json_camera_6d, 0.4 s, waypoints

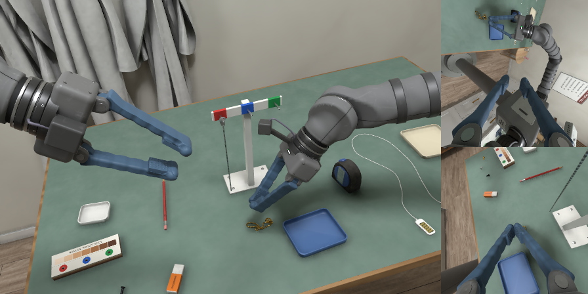R 79 119 766, -52 72 45, -6 -56 83, 0. L -62 13 481, 87 34 35, 48 -77 -42, 26. Camera 687, -10 -76 -64
{"right": {"position": [0.079, 0.119, 0.766], "rotation": [-0.850, -0.407, -0.334, -0.057, -0.559, 0.827], "gripper": 0.000}, "left": {"position": [-0.062, 0.013, 0.481], "rotation": [-0.127, -0.537, 0.834, 0.477, -0.770, -0.423], "gripper": 0.026}}

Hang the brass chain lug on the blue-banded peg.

{"right": {"position": [0.105, 0.150, 0.803], "rotation": [-0.864, -0.302, -0.404, -0.139, -0.627, 0.766], "gripper": 0.030}, "left": {"position": [-0.062, 0.013, 0.481], "rotation": [-0.127, -0.538, 0.834, 0.477, -0.770, -0.424], "gripper": 0.026}}
